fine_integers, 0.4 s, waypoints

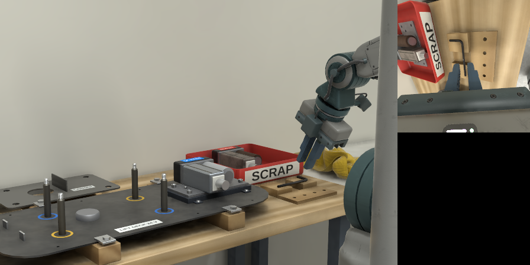R 554 -250 877, 47 6 -88, -88 -11 -47, 13. Camera -496 608 1192, 85 -49 -19, -49 -87 0
55438,-24998,87655,-20558,18100,-4525,1332

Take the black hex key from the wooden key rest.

58069,-24484,82635,-20604,18021,-4470,1332
